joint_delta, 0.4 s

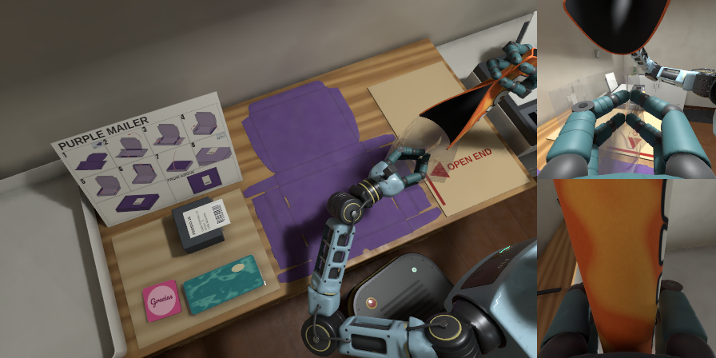R joints 93 60 -61 110 20 30 10, 412 -70 511, 2 88 47, -100 2 0, 0, tips 18 -12 129, 19 5 127, -19 9 129, -19 -7 128. L joints 40 44 -30 118 -49 47 -141, 414 14 255, -2 -100 9, -100 2 0, 0, tips 18 10 130, 19 -3 128, -19 -9 130, -19 6 129. Torso joints 544. Base. Camera 310 518 1030, 31 -21 -93, -56 -83 0

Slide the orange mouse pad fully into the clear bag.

R500500500500500500500499t500516492i500479488m500476486r500522487 L500500500500500500499500t500482491i500522486m500527483r500475484
